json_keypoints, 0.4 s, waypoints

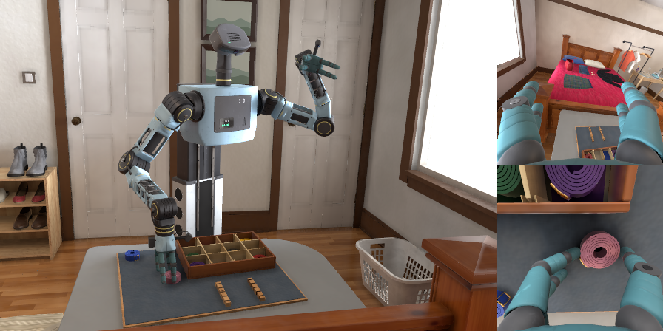R 274 -429 32, 2 -1 -100, 91 -42 2, 53, tips 19 -6 130, 19 63 131, -19 92 115, -19 -28 131. L 407 157 711, 80 -59 -13, -56 -80 21, 112, tips 19 66 131, 19 -66 131, -19 -66 131, -19 66 131. Base. Camera 1416 -1171 739, -69 68 -24, 69 72 4
{"right": {"points": [271.4, -428.4, 151.9, 240.3, -414.0, 31.3, 306.7, -444.4, 32.7], "thumb": [18.6, -6.2, 130.0], "index": [18.6, 63.0, 131.0], "middle": [-18.6, 91.9, 115.0], "ring": [-18.6, -27.9, 131.0]}, "left": {"points": [311.7, 228.1, 726.2, 370.1, 104.3, 725.1, 444.2, 209.5, 697.0], "thumb": [18.6, 66.1, 131.0], "index": [18.6, -66.1, 131.0], "middle": [-18.6, -66.1, 131.0], "ring": [-18.6, 66.1, 131.0]}, "base": [0.0, 0.0, 0.000]}

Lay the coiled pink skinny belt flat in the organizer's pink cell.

{"right": {"points": [271.2, -429.3, 190.7, 246.8, -418.0, 70.2, 300.0, -442.3, 71.3], "thumb": [18.6, -2.8, 128.0], "index": [18.6, 55.4, 133.3], "middle": [-18.6, 91.7, 115.6], "ring": [-18.6, -28.3, 130.9]}, "left": {"points": [311.9, 228.0, 726.0, 370.3, 104.2, 725.0, 444.4, 209.5, 696.9]}, "base": [-0.1, 0.0, 0.000]}
